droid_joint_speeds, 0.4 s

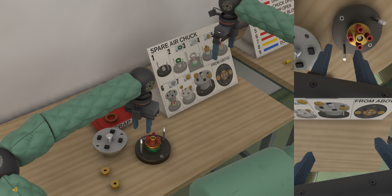R joints 18 110 1 103 113 -104 13, 531 -681 245, 0 0 -100, 0 -100 0, 110. L joints 111 8 -89 104 111 -88 22, 563 -227 125, 0 0 -100, -96 -27 0, 40. Torso joints 448. Camera -40 418 986, 52 -57 -64, -75 -67 -1

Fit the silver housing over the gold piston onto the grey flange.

[0.01, 0.00, -0.01, 0.00, 0.00, 0.00, 0.00, 0.00, 0.13, 0.23, -0.24, -0.08, 0.09, 0.10, 1.32, 0.64, 0.000]
